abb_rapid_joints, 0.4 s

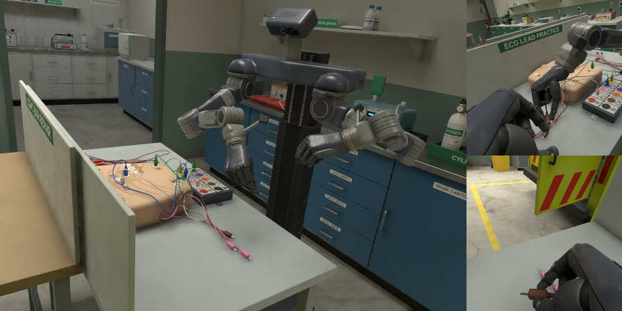R joints -4 67 -63 73 53 -61 49, 500 217 159, -22 43 -88, 88 47 1, 0, tips 13 37 125, 16 58 126, 7 45 63, -10 43 56, -22 42 51. L joints 83 78 -67 84 128 -88 -28, 416 325 258, -18 -50 -85, -75 63 -21, 11, tips 15 -28 125, 15 -65 126, 7 -43 74, -10 -41 66, -21 -39 60. Torso joints 542. Base. Camera 1309 772 590, -74 -59 -33, -65 76 10
T_ROB_R: MoveAbsJ [-4.5,67.1,-62.7,72.8,53.4,-61.0,49.0], vmax, fine, tool0;
T_ROB_R: g_MoveTo 0.0;
T_ROB_R: Set_thumb [13.4,36.9,124.6];
T_ROB_R: Set_index [16.0,58.4,126.0];
T_ROB_R: Set_middle [6.9,45.2,63.1];
T_ROB_R: Set_ring [-10.1,42.7,55.7];
T_ROB_R: Set_little [-21.9,41.9,51.1];
T_ROB_L: MoveAbsJ [83.3,78.3,-67.4,83.8,127.9,-88.2,-28.0], vmax, fine, tool0;
T_ROB_L: g_MoveTo 10.8;
T_ROB_L: Set_thumb [14.8,-28.4,124.6];
T_ROB_L: Set_index [15.0,-65.2,125.6];
T_ROB_L: Set_middle [6.6,-43.3,73.9];
T_ROB_L: Set_ring [-9.9,-40.7,66.2];
T_ROB_L: Set_little [-21.1,-39.2,59.5];
Set_torso [542.5];
Set_base [0.0,0.0,0.0];

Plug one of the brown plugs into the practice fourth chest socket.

T_ROB_R: MoveAbsJ [1.4,79.2,-59.4,72.5,66.7,-76.0,23.9], vmax, fine, tool0;
T_ROB_R: Set_thumb [18.5,63.9,113.7];
T_ROB_R: Set_index [21.4,30.5,113.3];
T_ROB_R: Set_middle [6.9,45.2,63.0];
T_ROB_R: Set_ring [-10.2,42.9,55.5];
T_ROB_R: Set_little [-21.3,41.4,51.2];
T_ROB_L: MoveAbsJ [83.3,78.2,-67.4,83.9,127.8,-88.1,-28.0], vmax, fine, tool0;
T_ROB_L: g_MoveTo 11.2;
T_ROB_L: Set_thumb [15.1,-29.0,124.6];
T_ROB_L: Set_index [14.8,-64.9,125.7];
T_ROB_L: Set_middle [6.5,-43.3,74.0];
T_ROB_L: Set_ring [-9.9,-40.8,65.7];
T_ROB_L: Set_little [-21.7,-38.9,59.6];
